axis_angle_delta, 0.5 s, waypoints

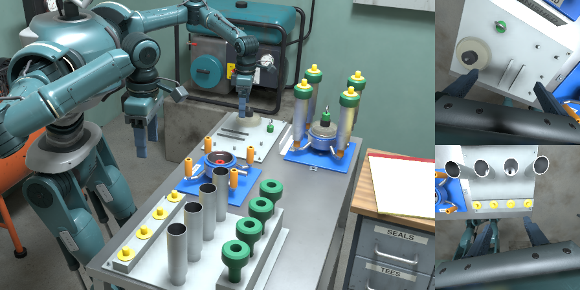R 347 -354 272, 1 1 -100, -2 -100 -1, 62. L 483 242 103, 1 -1 -100, 2 -100 1, 110. Base. Camera 650 -1209 783, -15 86 -49, 98 18 2

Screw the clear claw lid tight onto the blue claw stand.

right position: 0.0 0.0 0.0
left position: 0.7 9.5 -2.3; rotation: 0.97 0.12 0.21 0.2
